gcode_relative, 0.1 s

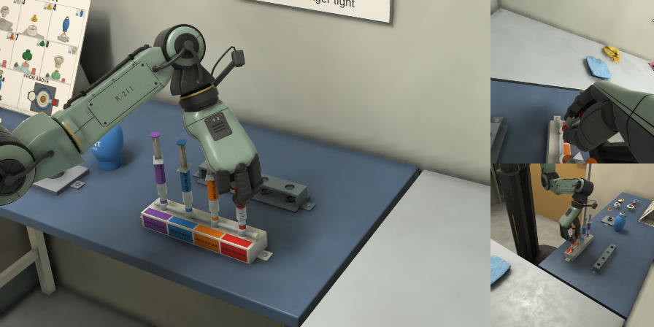R 396 -372 135, 24 3 -97, -73 -66 -20, 12, tips 18 40 148, 31 71 150, 7 71 150, -13 51 67. Base. Camera -734 -680 903, 82 21 -52, 22 -97 -5

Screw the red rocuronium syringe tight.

G91 G1 X-0.4 Y-0.2 Z0.1 A0.3 B-0.4 C5.0 S24.1
M100 (thumb) 0.9 -3.5 0.0
M100 (index) 0.0 4.2 -0.2
M100 (middle) 0.0 5.2 0.0
M100 (ring) 0.0 -1.0 4.1
